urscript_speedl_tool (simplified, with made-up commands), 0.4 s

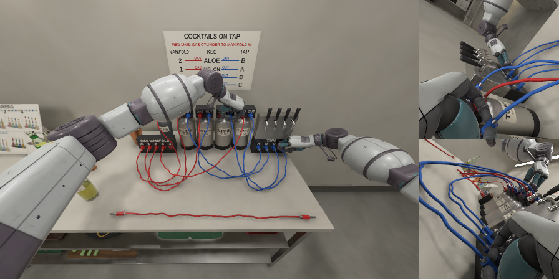R 428 558 625, -35 82 46, -92 -40 1, 3, tips 27 40 135, 28 70 136, 9 56 79. L 114 360 654, -1 90 44, -100 1 -4, 2, tips 27 -40 135, 28 -69 137, 9 -55 79. Base. Head 0 38. Camera 608, 0 61 79, 100 0 0

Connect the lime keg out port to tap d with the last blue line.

right: speedl(in_tool([-0.026, 0.000, 0.011, -0.02, -0.32, -0.01]), a=5)
right: rq_move(255)
right: set_thumb([0.000, 0.000, 0.000])
right: set_index([0.000, 0.000, 0.000])
right: set_middle([0.000, 0.000, 0.000])
left: speedl(in_tool([-0.026, -0.001, 0.011, 0.02, -0.53, 0.02]), a=5)
left: rq_move(255)
left: set_thumb([0.000, 0.000, 0.000])
left: set_index([0.000, 0.000, 0.000])
left: set_middle([0.000, 0.000, 0.000])
set_base([0.000, 0.000, 0.000])
set_head([0.00, 0.00])
